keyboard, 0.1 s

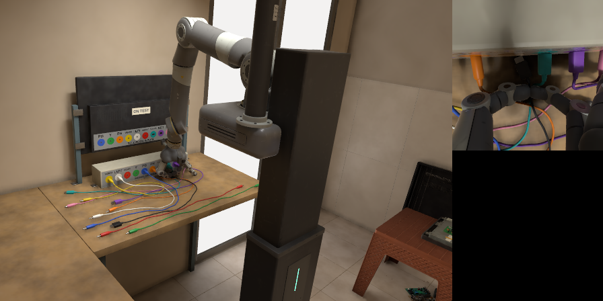R -204 667 1488, -10 96 25, 80 -7 60, 0, tips 0 -7 158, 30 119 162, 0 12 159, -30 114 166. Base. Camera 675, 3 33 94, 100 -8 0

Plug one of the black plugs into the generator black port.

> r3 index 0 -2 2
